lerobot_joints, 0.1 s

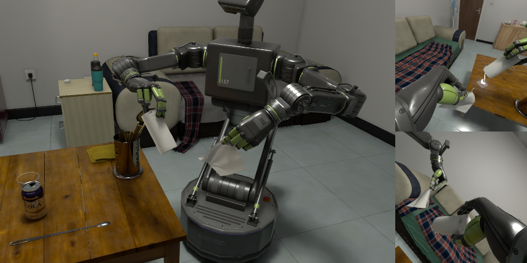R joints 79 43 -65 84 112 -36 -44, 625 -94 934, 45 44 -78, 29 75 60, 50, tips 15 10 124, 24 74 125, 7 77 126, -10 43 56, -22 42 51. L joints 83 46 -71 82 100 -51 35, 603 129 894, -10 -66 -75, -99 17 -1, 0, tips 15 -39 125, 18 -52 126, 6 -45 63, -10 -43 56, -22 -42 51. Torso joints 232. Camera 1427 360 1323, -84 -33 -43, -39 92 5
{"right_j1.pos": 78.9, "right_j2.pos": 43.0, "right_j3.pos": -65.3, "right_j4.pos": 83.6, "right_j5.pos": 111.9, "right_j6.pos": -36.2, "right_j7.pos": -44.4, "right_grip.pos": 52, "right_thumb_x.pos": 15.0, "right_thumb_y.pos": 10.2, "right_thumb_z.pos": 124.4, "right_index_x.pos": 23.7, "right_index_y.pos": 73.9, "right_index_z.pos": 125.2, "right_middle_x.pos": 6.6, "right_middle_y.pos": 77.3, "right_middle_z.pos": 125.7, "right_ring_x.pos": -9.8, "right_ring_y.pos": 42.9, "right_ring_z.pos": 55.6, "right_little_x.pos": -21.9, "right_little_y.pos": 42.0, "right_little_z.pos": 51.1, "left_j1.pos": 82.9, "left_j2.pos": 45.7, "left_j3.pos": -71.3, "left_j4.pos": 82.2, "left_j5.pos": 99.6, "left_j6.pos": -50.9, "left_j7.pos": 35.4, "left_grip.pos": 0, "left_thumb_x.pos": 15.4, "left_thumb_y.pos": -39.2, "left_thumb_z.pos": 125.0, "left_index_x.pos": 17.6, "left_index_y.pos": -51.9, "left_index_z.pos": 125.8, "left_middle_x.pos": 6.4, "left_middle_y.pos": -44.7, "left_middle_z.pos": 62.9, "left_ring_x.pos": -9.9, "left_ring_y.pos": -43.2, "left_ring_z.pos": 55.9, "left_little_x.pos": -21.8, "left_little_y.pos": -41.6, "left_little_z.pos": 51.1, "t1.pos": 232.2}

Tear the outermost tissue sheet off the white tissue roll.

{"right_j1.pos": 82.7, "right_j2.pos": 41.6, "right_j3.pos": -72.6, "right_j4.pos": 82.9, "right_j5.pos": 103.4, "right_j6.pos": -37.5, "right_j7.pos": -38.0, "right_grip.pos": 37, "right_thumb_x.pos": 16.0, "right_thumb_y.pos": 27.7, "right_thumb_z.pos": 122.4, "right_index_x.pos": 22.8, "right_index_y.pos": 66.9, "right_index_z.pos": 124.7, "right_middle_x.pos": 6.4, "right_middle_y.pos": 69.3, "right_middle_z.pos": 123.9, "right_ring_x.pos": -10.7, "right_ring_y.pos": 42.6, "right_ring_z.pos": 55.8, "right_little_x.pos": -21.5, "right_little_y.pos": 42.0, "right_little_z.pos": 51.2, "left_j1.pos": 82.1, "left_j2.pos": 45.7, "left_j3.pos": -70.9, "left_j4.pos": 82.1, "left_j5.pos": 98.6, "left_j6.pos": -51.6, "left_j7.pos": 34.4, "left_grip.pos": 0, "left_thumb_x.pos": 16.0, "left_thumb_y.pos": -51.7, "left_thumb_z.pos": 121.0, "left_index_x.pos": 18.5, "left_index_y.pos": -40.6, "left_index_z.pos": 122.1, "left_middle_x.pos": 6.4, "left_middle_y.pos": -44.7, "left_middle_z.pos": 62.8, "left_ring_x.pos": -10.0, "left_ring_y.pos": -43.4, "left_ring_z.pos": 55.7, "left_little_x.pos": -21.2, "left_little_y.pos": -40.9, "left_little_z.pos": 51.4, "t1.pos": 231.6}
